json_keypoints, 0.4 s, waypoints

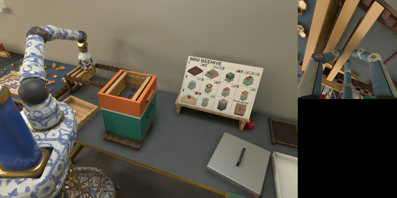R 651 -38 176, 2 5 -100, -38 -92 -5, 24, tips 0 -22 146, 16 10 146, -17 10 146. Base. Camera -601 -478 884, 78 -1 -62, -1 -100 0
{"arm": {"points": [648.7, -43.6, 295.9, 659.8, -17.3, 177.3, 643.2, -58.0, 174.9], "thumb": [0.0, -21.7, 146.4], "index": [15.7, 10.2, 145.9], "middle": [-16.6, 10.4, 146.1]}, "base": [0.0, 0.0, 0.000]}

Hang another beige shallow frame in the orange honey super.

{"arm": {"points": [647.6, -44.9, 350.5, 654.9, -28.0, 231.3, 645.9, -50.1, 230.0], "thumb": [0.0, -12.5, 142.4], "index": [6.2, 3.5, 140.6], "middle": [-7.4, 4.6, 141.4]}}
